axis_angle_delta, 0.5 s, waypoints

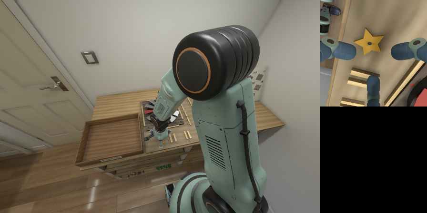R 319 134 898, 0 -1 -100, 98 -17 0, 47, tips 0 -31 133, 27 16 133, -27 15 132. Base. Head -12 50. Camera 45 194 1561, 63 -13 -77, -21 -98 0

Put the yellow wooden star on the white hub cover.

position: -0.2 0.0 -5.0; rotation: 0.17 0.11 0.98 0.4; gripper: 4.8; thumb: 0.0 -0.1 -0.1; index: 0.1 0.0 0.0; middle: 0.0 0.0 0.0
base: 0.0 0.0 0.0
